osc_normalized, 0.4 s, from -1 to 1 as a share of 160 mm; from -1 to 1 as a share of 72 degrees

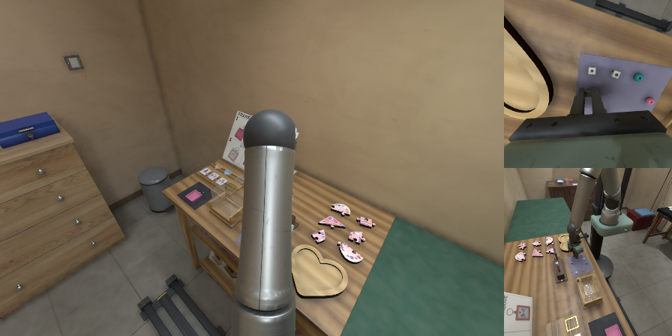R 246 -351 17, 0 0 -100, 94 34 0, 12. Base. Camera -11 84 759, 52 -61 -60, -76 -65 0

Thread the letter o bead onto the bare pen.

[0.061, -0.058, 0.337, 0.000, 0.000, -0.041, 0.84, 0.000, 0.000, 0.000]
